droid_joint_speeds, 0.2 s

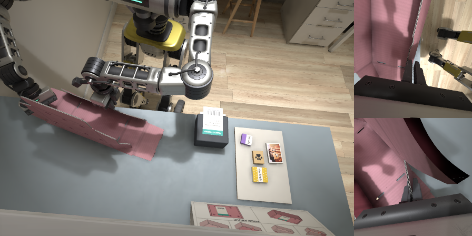R joints 78 58 -98 98 94 -42 -23, 500 -206 838, 29 45 -84, 83 -55 0, 2. L joints 89 16 -95 100 88 -84 -7, 389 -1 898, 0 -1 -100, -100 2 0, 6. Torso joints 383. Base. Camera 657 304 1586, -39 -7 -92, -30 95 5

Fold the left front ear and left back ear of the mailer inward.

[0.00, 0.00, 0.00, 0.01, -0.01, 0.00, 0.01, 1.00, -0.03, 1.00, 0.30, 0.71, 0.06, 0.26, 0.04, 0.58, 0.002, 0.000, 0.000, 0.00]
